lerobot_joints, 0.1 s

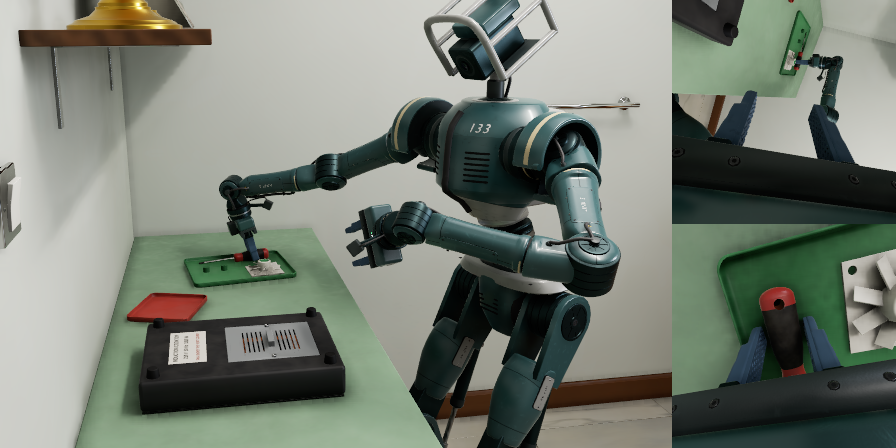R joints 34 58 -9 30 -135 93 148, 304 -699 23, -25 6 -97, 21 98 0, 40. L joints 51 50 -58 114 -69 48 41, 406 31 241, 0 -91 -42, -1 -42 91, 56. Torso joints 414. Base. Camera 1179 1267 659, -49 -83 -25, -86 51 -1
{"right_j1.pos": 33.9, "right_j2.pos": 58.5, "right_j3.pos": -9.3, "right_j4.pos": 30.0, "right_j5.pos": -134.8, "right_j6.pos": 93.5, "right_j7.pos": 147.8, "right_grip.pos": 37, "left_j1.pos": 51.3, "left_j2.pos": 49.8, "left_j3.pos": -58.2, "left_j4.pos": 114.1, "left_j5.pos": -68.5, "left_j6.pos": 48.2, "left_j7.pos": 41.2, "left_grip.pos": 51, "t1.pos": 414.1, "forward.pos": 0.0, "left.pos": 0.0, "turn_left.pos": 0.0}

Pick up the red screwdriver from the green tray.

{"right_j1.pos": 33.9, "right_j2.pos": 58.5, "right_j3.pos": -9.3, "right_j4.pos": 30.0, "right_j5.pos": -134.8, "right_j6.pos": 93.5, "right_j7.pos": 147.8, "right_grip.pos": 5, "left_j1.pos": 51.3, "left_j2.pos": 49.7, "left_j3.pos": -58.2, "left_j4.pos": 114.1, "left_j5.pos": -68.5, "left_j6.pos": 48.2, "left_j7.pos": 41.2, "left_grip.pos": 51, "t1.pos": 414.1, "forward.pos": 0.0, "left.pos": 0.0, "turn_left.pos": 0.0}
